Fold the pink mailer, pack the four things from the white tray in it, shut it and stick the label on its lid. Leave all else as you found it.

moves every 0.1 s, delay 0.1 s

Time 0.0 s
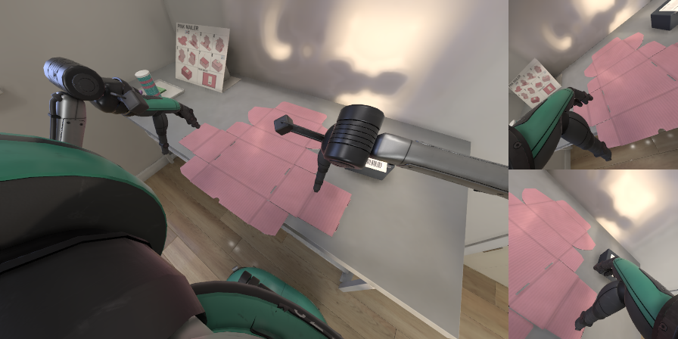C552 R539591317500600500551500586096t515488623i521606624m504606625r487607622l472604602e599548251 L445578340500600500450500413096t515512623i521394624m504394625r487393622l472396602e399585267 E530546

hold
B499502500
B498506499
B496511497
B495517496
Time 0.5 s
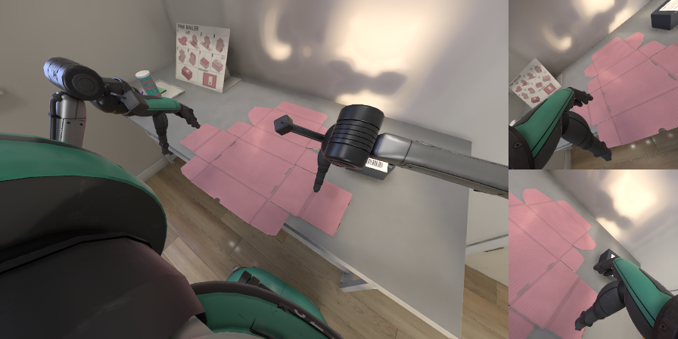C552 R539591317500600500551500586096t515488623i521606624m504606625r487607622l472604602e599548251 L445578340500600500450500413096t515512623i521394624m504394625r487393622l472396602e398585267 E530546

B493523495
B491529495
B489534493
B487538492
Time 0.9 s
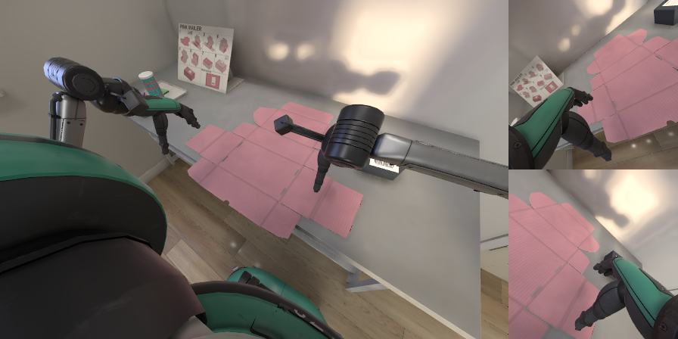C552 R539591317500600500551500586096t515488623i521606624m504606625r487607622l472604602e599548251 L445578340500600500450500413096t515512623i521394624m504394625r487393622l472396602e398585267 E530546

B486541491
B486544491
B485547491
B484549490
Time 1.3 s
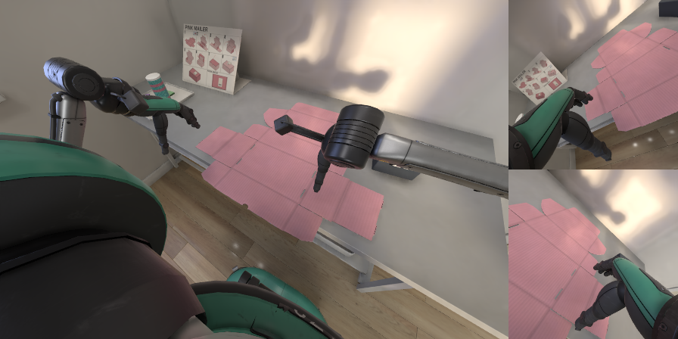C551 R539591317500600500551500586096t515488623i521606624m504606625r487607622l472604602e602548251 L445578340500600500450500413096t515512623i521394624m504394625r487393622l472396602e401585266 E530546

B484550490
B484550490
B484549490
B485548490
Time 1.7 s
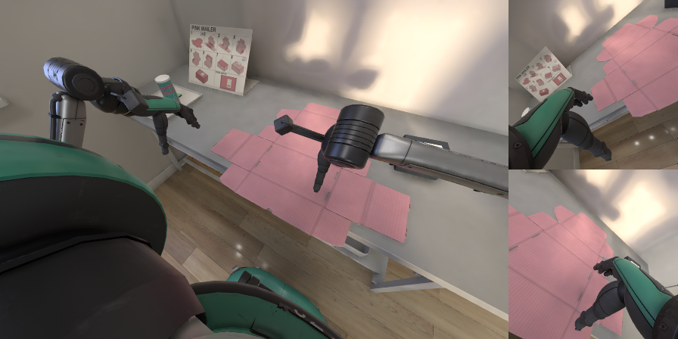C552 R539591317500600500551500586096t515488623i521606624m504606625r487607622l472604602e600548251 L445578340500600500450500413096t515512623i521394624m504394625r487393622l472396602e399585267 E530546

B485547490
B486544491
B487541491
B488537492
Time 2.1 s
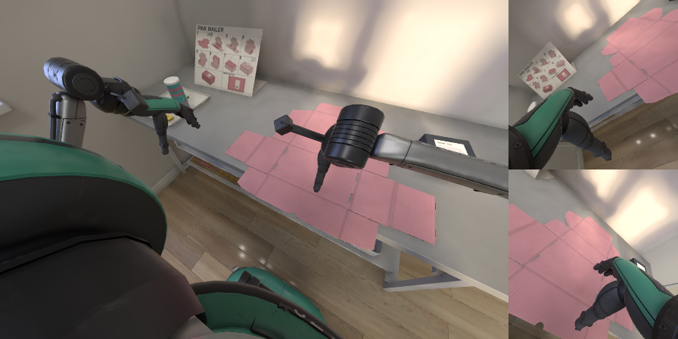C552 R539591317500600500551500586096t515488623i521606624m504606625r487607622l472604602e602548251 L445578340500600500450500413096t515512623i521394624m504394625r487393622l472396602e401585266 E530546

B489533493
B491528495
B493522496
B494517496
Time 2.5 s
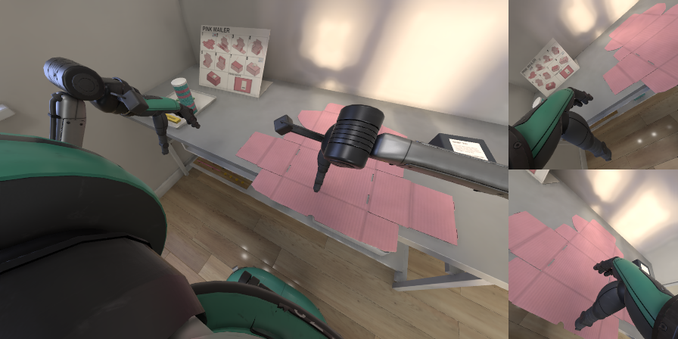C552 R539591317500600500551500586096t515488623i521606624m504606625r487607622l472604602e601548251 L445578340500600500450500413096t515512623i521394624m504394625r487393622l472396602e400585266 E530546

B496511497
hold
hold
hold
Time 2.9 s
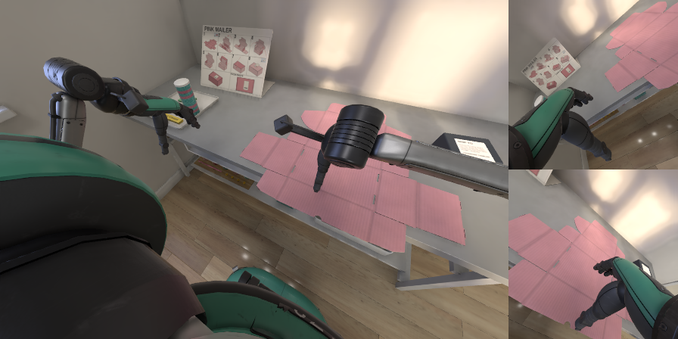C552 R539591317500600500551500586096t515488623i521606624m504606625r487607622l472604602e600548251 L445578340501600500450500413096t515512623i521394624m504394625r487393622l472396602e399585267 E530546

hold
hold
hold
hold
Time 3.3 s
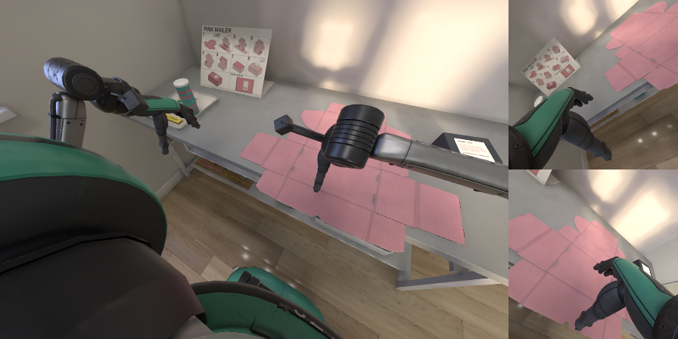C552 R539591317500600500551500586096t515488623i521606624m504606625r487607622l472604602e600548251 L445578340500600500450500413096t515512623i521394624m504394625r487393622l472396602e399585267 E530546

hold
E499500
E486495
E461485
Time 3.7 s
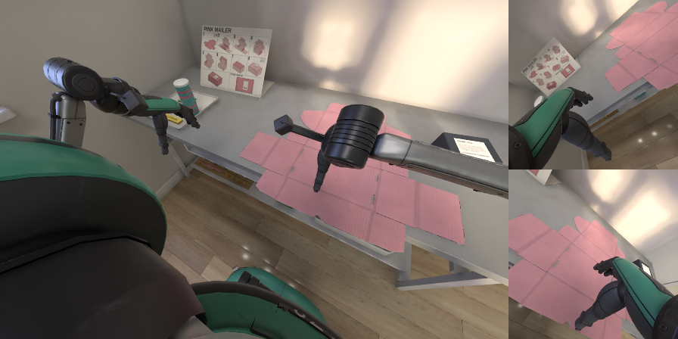C552 R539591317500600500551500586096t515488623i521606624m504606625r487607622l472604602e599548251 L445578340500600500450500413096t515512623i521394624m504394625r487393622l472396602e398585266 E530546

E435475
E422471
E433475
hold
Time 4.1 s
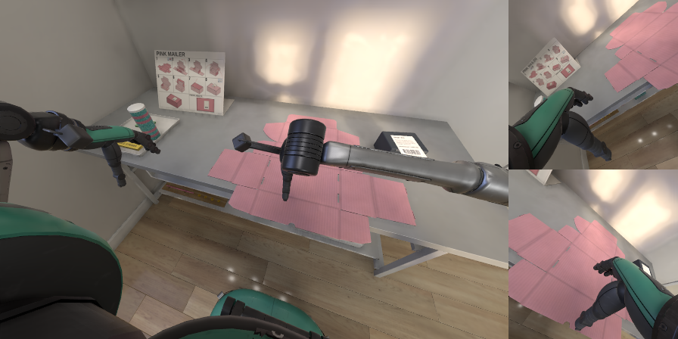C547 R517592323500600500528500596096t515488623i521606624m504606625r487607622l472604602e591549274 L420580322500600500473500404096t515512623i521394624m504394625r487393622l472396602e393587240 E516540

hold
hold
hold
hold
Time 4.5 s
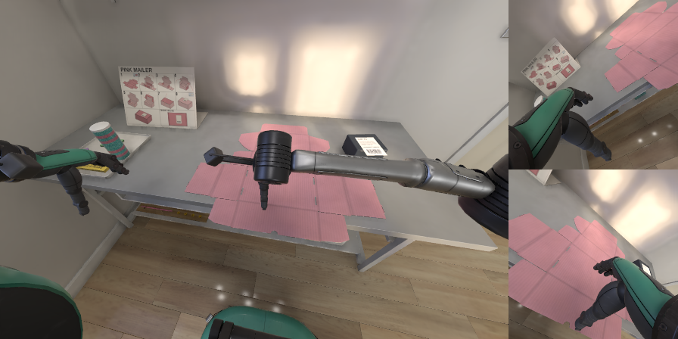C545 R507593324500600500518500598096t515488623i521606624m504606625r487607622l472604602e586550283 L411580313500600500483500401096t515512623i521394624m504394625r487393622l472396602e393588228 E510538

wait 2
R500502500e501495501 L500502500e502504502
R500508500e502489505 L500508500e505512505
R501514500e502488507 L500514500e507520507
R501514500e501490507 L500514500e507522508
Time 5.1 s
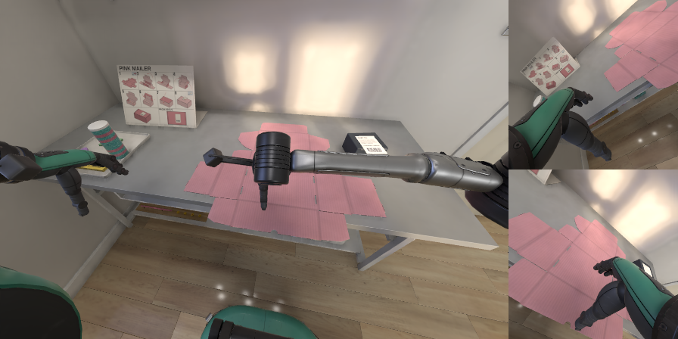C546 R507593322500600500518500598096t515488623i521606624m504606625r487607622l472604602e587544283 L411581311500600500483500401096t515512623i521394624m504394625r487393622l472396602e394589228 E510538

Re500488505 Le505514508
hold
hold
hold
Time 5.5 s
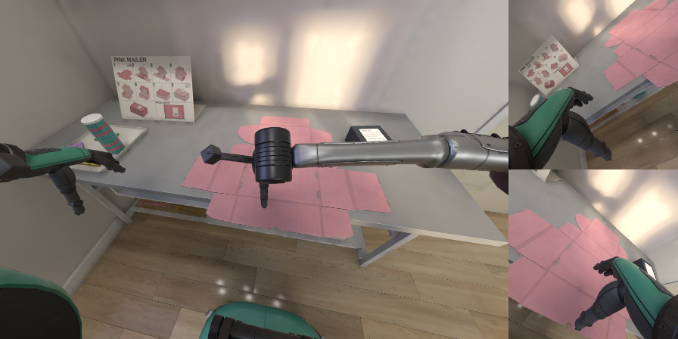C546 R507592321500600500518500598096t515488623i521606624m504606625r487607622l472604602e587538283 L410579310500600500483500401096t515512623i521394624m504394625r487393622l472396602e395590229 E510538

hold
hold
Rt511507502i500505498m500502500
Rt543532499i502515493m500510498r500506498l499501499
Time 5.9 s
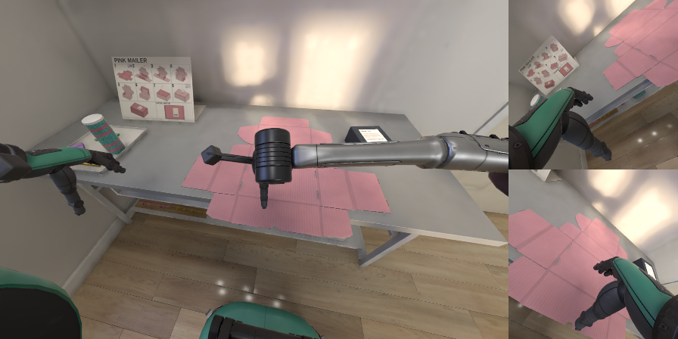C546 R507592321500600500518500598096t515488623i521606624m504606625r487607622l472604602e587538283 L410579310500600500483500401096t515512623i521394624m504394625r487393622l472396602e395590229 E510538

Rt559563483i504530481m500524494r498514495l496506496
Rt545585463i505529479m500538483r496528485l492513490
Rt501586453i504523479m500534480r496529480l491515487
Rt483555467i502510489m501517488r497520484l492512488
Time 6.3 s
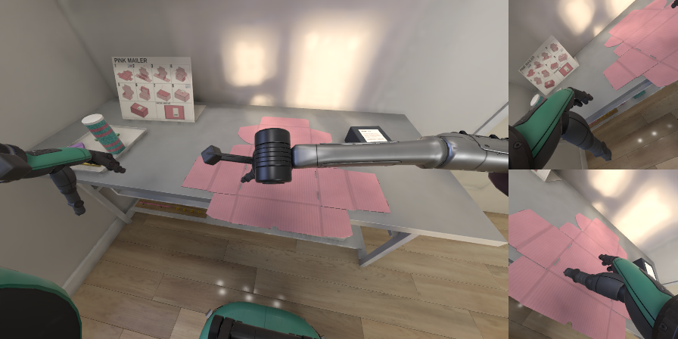C546 R507592321500600500518500598061t581561599i525636606m504639615r485628612l467612597e587538283 L410579310500600500483500401096t515512623i521394624m504394625r487393622l472396602e395590229 E510538

Rt483524487i501503496m501508492r499507494l495507492
Rt490506498m500499501
Rt493496507i502493507m500466519r501484512l499499500
Rt488489514i502484513m500410512r504430517l504467515
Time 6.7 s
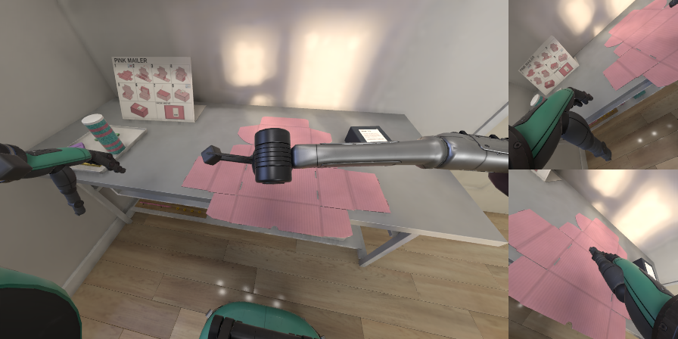C546 R507592321500600500518500598028t560600577i527639603m504649606r483640602l461619590e587538283 L410579310500600500483500401096t515512623i521394624m504394625r487393622l472396602e395590229 E510538

Rt482482516i502476516m501396467r507400482l513427500
Rt479484510i502483510m501430440r506419448l516424466
Rt484489506i501489506r504465445l507454451
Rt493495501i500493503m500499480l505490465
